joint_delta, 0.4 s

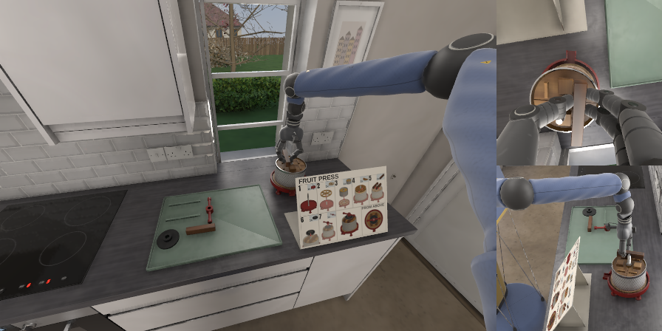R joints 112 27 -120 80 -73 23 53, 912 -217 1124, 0 1 -100, 2 100 1, 16, tips 0 -19 175, 15 19 178, -15 19 178. Torso joints 794. Base. Camera 147 -7 1626, 81 -1 -58, -1 -100 0

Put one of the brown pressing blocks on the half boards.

R488513508506513497508485t500525488i500480492m500480491 B500500500
